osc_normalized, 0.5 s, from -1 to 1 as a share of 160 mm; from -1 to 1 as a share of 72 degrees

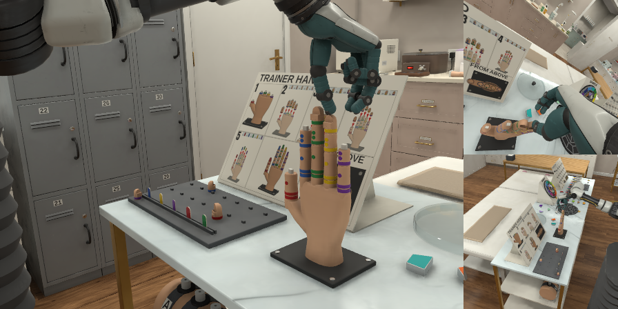R 492 -571 246, 1 0 -100, 93 -36 1, 20, tips 15 30 124, 24 65 125, 7 65 126, -10 40 66, -22 39 59. Base. Camera 0 -958 331, 59 77 -24, 79 -61 -5

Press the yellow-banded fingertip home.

[0.011, -0.008, 0.166, 0.000, 0.000, 0.000, 0.45, -0.001, -0.007, 0.000, 0.000, 0.000, 0.000, 0.000, 0.000, 0.000, 0.000, 0.000, 0.000, 0.000, 0.000, 0.000, 0.000, 0.000, 0.000]
